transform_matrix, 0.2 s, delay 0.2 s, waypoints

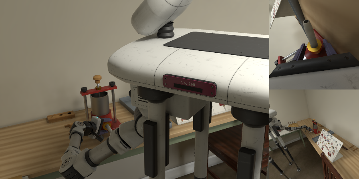R 742 -320 53, 0 -94 -35, 20 34 -92, 60. Base. Camera -330 824 894, 56 -74 -38, -81 -59 -5
matrix: -0.980 0.198 0.003 0.742 0.066 0.343 -0.937 -0.320 -0.187 -0.918 -0.349 0.053; gripper: 0.060
base: 0.000 0.000 0.000

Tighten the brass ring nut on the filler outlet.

matrix: -0.982 0.189 -0.001 0.742 0.065 0.334 -0.940 -0.321 -0.178 -0.923 -0.340 0.053; gripper: 0.033
base: 0.000 0.001 0.000
